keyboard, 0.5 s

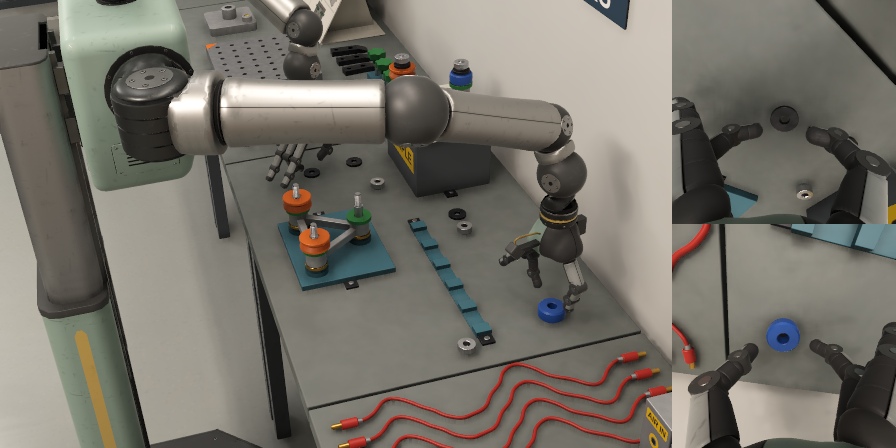R 310 1014 1273, 1 100 0, -51 0 86, 60, tips 0 -40 145, 23 103 129, 0 38 147, -23 100 131. L -115 1044 1788, 1 100 0, 70 0 72, 45, tips 0 32 129, 23 -100 132, 0 -30 131, -23 -100 132. Base. Camera 1067, -3 56 83, 100 6 0

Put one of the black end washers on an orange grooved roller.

L> f22 x10 thumb 0 -7 0 middle 0 6 0
